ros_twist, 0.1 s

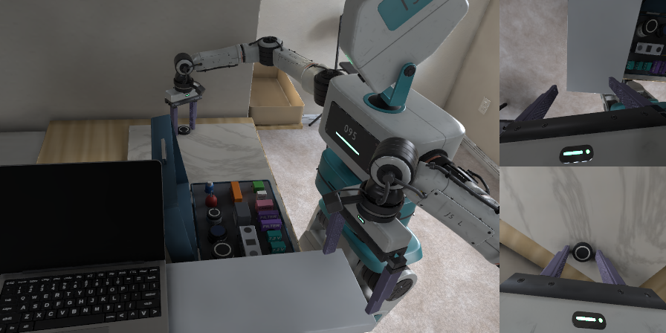R 379 -621 886, 0 1 -100, 96 29 0, 66. L 350 320 1147, 0 0 -100, 0 -100 0, 128. Base. Camera 770 664 1749, -38 -70 -61, -91 40 10

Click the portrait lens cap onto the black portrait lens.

right_twist: {linear: {x: 0.000, y: 0.000, z: 0.000}, angular: {x: 0.00, y: 0.00, z: 0.00}}
right_gripper: {position: 0.039}
left_twist: {linear: {x: 0.000, y: 0.000, z: 0.000}, angular: {x: 0.00, y: 0.00, z: 0.00}}
left_gripper: {position: 0.128}
cmd_vel: {linear: {x: 0.000, y: 0.000}, angular: {z: 0.00}}
